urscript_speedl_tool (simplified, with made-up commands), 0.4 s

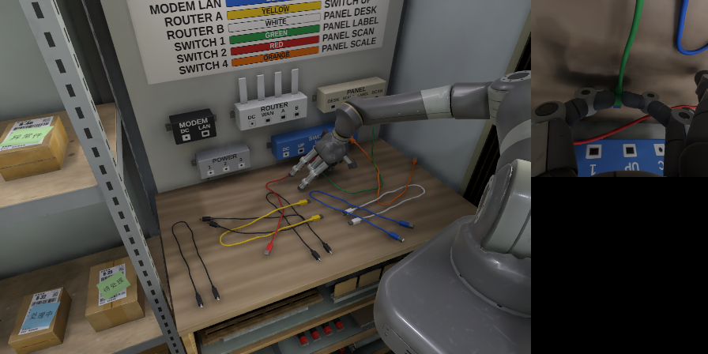R 169 688 961, -27 93 26, -83 -9 -55, 7, tips 0 -18 158, 30 107 170, 0 12 160, -30 106 171. Base. Camera 711, -2 59 81, 100 4 0

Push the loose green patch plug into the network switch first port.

speedl(in_tool([0.062, 0.023, -0.099, 0.01, 0.07, 0.00]), a=5)
rq_move(255)
set_thumb([0.000, 0.001, 0.001])
set_index([0.000, -0.016, 0.009])
set_middle([0.000, -0.002, -0.004])
set_ring([0.000, -0.009, 0.006])
set_base([0.000, 0.000, 0.000])
